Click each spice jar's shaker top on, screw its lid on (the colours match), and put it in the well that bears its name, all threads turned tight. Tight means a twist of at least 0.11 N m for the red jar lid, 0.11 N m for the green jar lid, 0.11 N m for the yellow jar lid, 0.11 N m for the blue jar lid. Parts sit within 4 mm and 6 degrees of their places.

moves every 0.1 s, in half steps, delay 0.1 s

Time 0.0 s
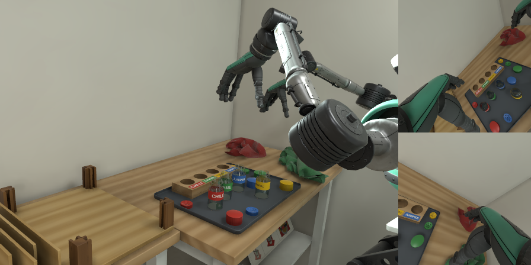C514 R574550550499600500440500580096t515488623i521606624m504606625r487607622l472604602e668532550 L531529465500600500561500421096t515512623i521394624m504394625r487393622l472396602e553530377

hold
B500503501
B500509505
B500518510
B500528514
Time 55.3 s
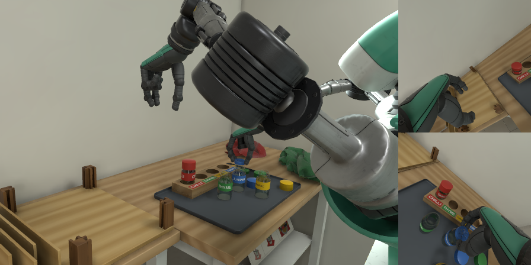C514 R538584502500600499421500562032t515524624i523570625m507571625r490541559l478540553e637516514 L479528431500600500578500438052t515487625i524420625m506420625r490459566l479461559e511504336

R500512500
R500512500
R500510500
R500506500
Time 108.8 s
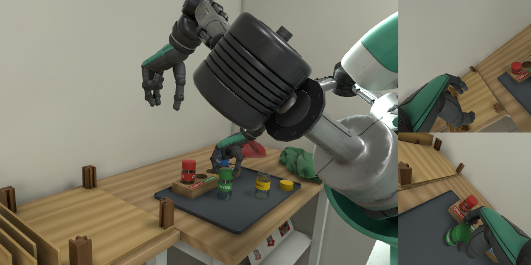C514 R524589486499600499419499558036t514520624i523572625m505571624r490541557l478541552e615512508 L480527431500600500578500438052t515487625i524420625m506420625r490459566l479461559e511505336

R506534508501606496500r500501499l500501499
R506532508501606496500
R508534506501606496500
R507534504499606494500
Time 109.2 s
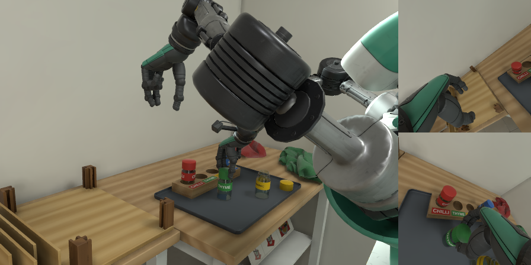C514 R525589486498600500493500600036t514519624i523571625m505569623r490542556l478542551e598513499 L479527430500600500578500438052t515487625i524420625m506420625r490459566l479461559e511505336

R507532504499604494500
R507532504498604496500
R507532504500606497500
R506532502501606496500
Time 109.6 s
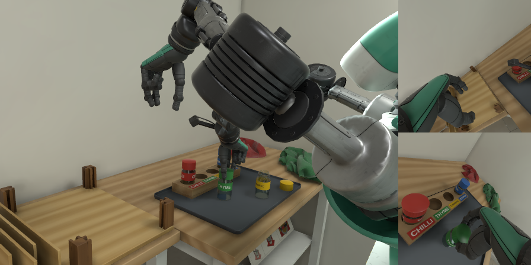C514 R525589486498600500557501582036t514518624i523570624m505569623r490542556l478542551e587520492 L479527431500600500578500438052t515487625i524420625m506420625r490459566l479461559e511505336

R504532501498604496500
R504532501498604496500
R504530501500604497500
R503530500500604497500
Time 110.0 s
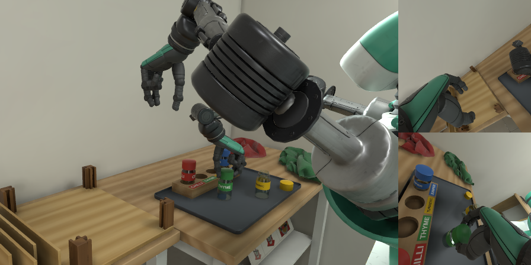C514 R525590485499600500598501518036t513518624i523569624m505568623r490542556l478542551e581529489 L479527431500600500578500438052t515487625i524420625m506420625r490459566l479461559e511505336

R503532500498604499500
R504532501498604499500
R505530504500604497500
R503530503500606497500
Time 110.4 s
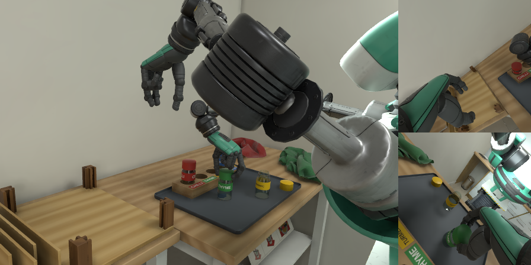C514 R526590485499600500583501445036t510518624i523568624m505568623r490542556l478542551e585533495 L479527431500600500578500438052t515487625i524420625m506420625r490459566l479461559e511505336

R502530501501606498500
R502532501500602500500
R500530503498568499500
hold
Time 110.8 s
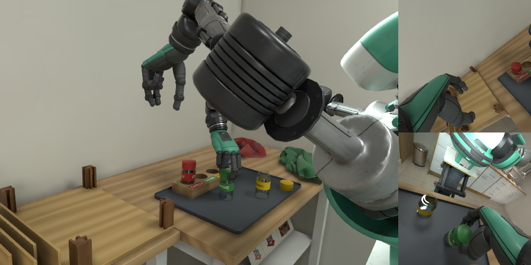C514 R526590485499600500522500403035t506518623i523568624m505569623r490542556l478542551e598533506 L480527431500600500578500438052t515487625i524420625m506420625r490459566l479461559e511505336

R497530503500506497500
hold
R499528504t512543485i498482495m500482495r499501499
R499508504500498497500t511540487i498484496m500484496
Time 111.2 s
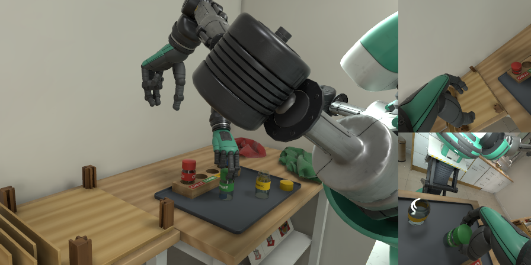C514 R526590485499600500520500402035t507518623i524568624m506569623r490542556l478542551e599533506 L480527431500600500578500438052t515487625i524420625m506420625r490459566l479461559e511505336

R499484504500490497500t511537489i498486496m500485496
R499466504500456500500t510535490m500485495
R499450502500422500500t507533491m500485495
R500452497500414500500t505532491i498484496m499486495
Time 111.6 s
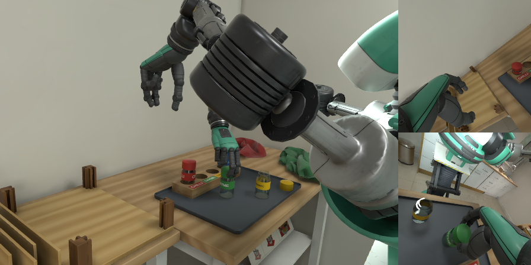C514 R526586486500600500542500409036t511519624i524571625m507570625r490543556l478542551e592531501 L479528432500600500578500438052t515487625i524420625m506420625r490459566l479461559e511505336

R498458499500422500500t504531491i498485496e447476445
R499466502498428499500t503531491e456452440
R499470502498430499500e463424425 Le498502499
R497468503500432500500t503529492e467420418
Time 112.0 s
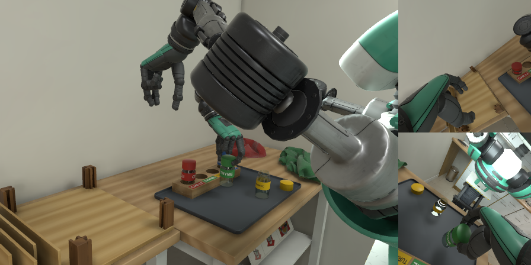C514 R526577486500600499585500447036t510519624i525571625m506571625r490543556l478542551e583521488 L479528431500600500578500438052t515487625i524420625m506420625r490459566l479461559e511505336

R495464506500432500500i497486496e474434419
R490470515500420500500e480458434
R483472527500406500500m500487495e492476465
R476486535498398499500e506494502
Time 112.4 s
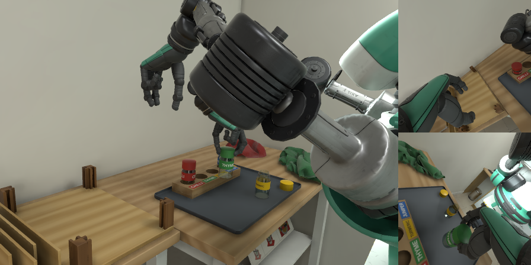C514 R524570488499600500600501502036t509519624i524571625m506571625r490543556l478542551e579511475 L479527431500600500578500438052t515487625i524420625m506420625r490459566l479461559e511505336

R472498537497396500500e516502534
R469508537499398502500t503529493e527500546
R469512537500398503500e534488544
R471516535500398503500e542480543
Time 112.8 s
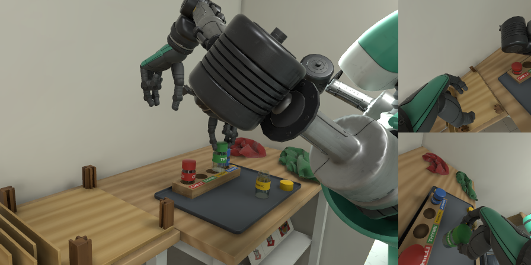C514 R517570497501600500564500577036t508519624i524570625m506571624r490543556l478542551e584510482 L479528431500600500578500438052t515487625i524420625m506420625r490459566l479461559e511505336

R469520537500402503500e547488549
R462528543499428502500e524518543
R455534551497458503500e500542531
R459534549e486548517
